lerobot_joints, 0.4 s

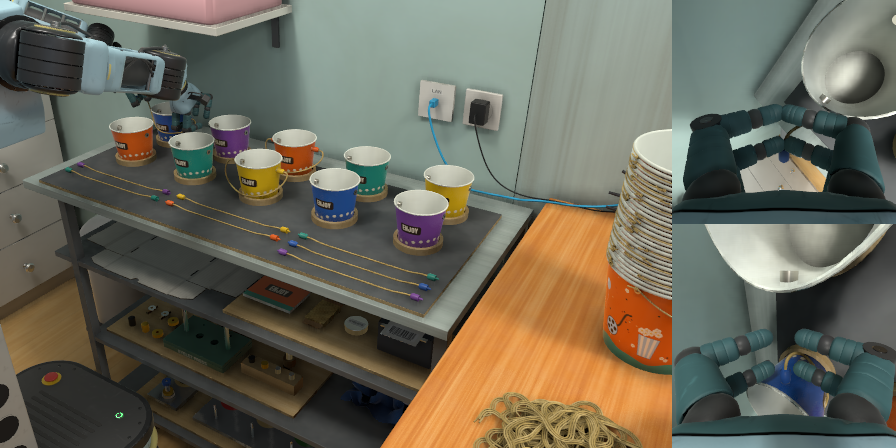R joints 70 -1 -86 48 -135 61 58, 658 10 74, 52 1 -85, -85 -2 -52, 18, tips 19 -17 109, 19 17 109, -19 17 109, -19 -17 109. L joints 93 35 -117 82 -119 42 -77, 658 187 115, 59 -5 -81, -66 -60 -45, 0, tips 19 4 110, 19 -7 111, -19 -6 109, -19 7 109. Torso joints 648. Base. Camera -577 -1138 707, 75 44 -50, 51 -86 1
{"right_j1.pos": 70.1, "right_j2.pos": -1.1, "right_j3.pos": -86.0, "right_j4.pos": 47.9, "right_j5.pos": -134.7, "right_j6.pos": 61.0, "right_j7.pos": 58.0, "right_grip.pos": 16, "right_thumb_x.pos": 18.6, "right_thumb_y.pos": -17.1, "right_thumb_z.pos": 109.3, "right_index_x.pos": 18.6, "right_index_y.pos": 17.2, "right_index_z.pos": 108.7, "right_middle_x.pos": -18.6, "right_middle_y.pos": 17.1, "right_middle_z.pos": 108.8, "right_ring_x.pos": -18.6, "right_ring_y.pos": -17.4, "right_ring_z.pos": 108.8, "left_j1.pos": 93.0, "left_j2.pos": 35.5, "left_j3.pos": -116.6, "left_j4.pos": 82.5, "left_j5.pos": -119.1, "left_j6.pos": 42.0, "left_j7.pos": -77.2, "left_grip.pos": 0, "left_thumb_x.pos": 18.6, "left_thumb_y.pos": 3.7, "left_thumb_z.pos": 109.7, "left_index_x.pos": 18.6, "left_index_y.pos": -7.3, "left_index_z.pos": 110.5, "left_middle_x.pos": -18.6, "left_middle_y.pos": -6.5, "left_middle_z.pos": 109.3, "left_ring_x.pos": -18.6, "left_ring_y.pos": 7.0, "left_ring_z.pos": 109.4, "t1.pos": 648.5, "forward.pos": 0.0, "left.pos": 0.0, "turn_left.pos": 0.0}

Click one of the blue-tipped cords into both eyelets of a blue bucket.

{"right_j1.pos": 68.7, "right_j2.pos": -0.5, "right_j3.pos": -83.3, "right_j4.pos": 48.0, "right_j5.pos": -132.7, "right_j6.pos": 57.9, "right_j7.pos": 59.8, "right_grip.pos": 8, "right_thumb_x.pos": 18.6, "right_thumb_y.pos": -12.1, "right_thumb_z.pos": 109.3, "right_index_x.pos": 18.6, "right_index_y.pos": 12.2, "right_index_z.pos": 108.7, "right_middle_x.pos": -18.6, "right_middle_y.pos": 12.1, "right_middle_z.pos": 108.8, "right_ring_x.pos": -18.6, "right_ring_y.pos": -12.4, "right_ring_z.pos": 108.8, "left_j1.pos": 87.3, "left_j2.pos": 41.2, "left_j3.pos": -106.9, "left_j4.pos": 87.0, "left_j5.pos": -125.5, "left_j6.pos": 46.8, "left_j7.pos": -32.3, "left_grip.pos": 0, "left_thumb_x.pos": 18.6, "left_thumb_y.pos": -0.4, "left_thumb_z.pos": 107.1, "left_index_x.pos": 18.6, "left_index_y.pos": -0.4, "left_index_z.pos": 106.1, "left_middle_x.pos": -18.6, "left_middle_y.pos": -1.7, "left_middle_z.pos": 105.6, "left_ring_x.pos": -18.6, "left_ring_y.pos": 2.9, "left_ring_z.pos": 106.5, "t1.pos": 648.5, "forward.pos": 0.0, "left.pos": 0.0, "turn_left.pos": 0.0}
